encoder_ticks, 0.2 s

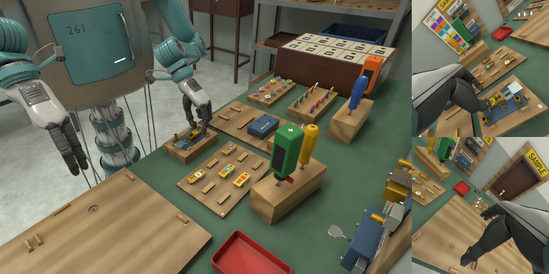R joints 29 36 -27 135 25 -104 43, 423 -209 1005, 0 0 -100, 100 0 0, 96, tips 15 -12 123, 21 106 124, 4 106 125. L joints 14 26 -44 126 -7 -90 60, 394 135 880, 5 -5 -100, -98 -18 -4, 17, tips 15 -24 125, 15 -69 126, 7 -44 74. Torso joints 364. Base. Camera 884 -252 1317, -60 51 -61, 67 75 -3
2375,2453,1745,3581,2329,870,2543,96,15,-12,123,21,106,124,4,106,125,2208,2340,1546,3478,1967,1021,2728,17,15,-24,125,15,-69,126,7,-44,74,364,0,0,2048

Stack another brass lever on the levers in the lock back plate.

2375,2454,1746,3582,2330,870,2543,96,15,-12,123,21,106,124,4,106,125,2283,2276,1533,3396,1981,1017,2691,17,15,-24,125,15,-69,126,6,-44,75,364,0,0,2048
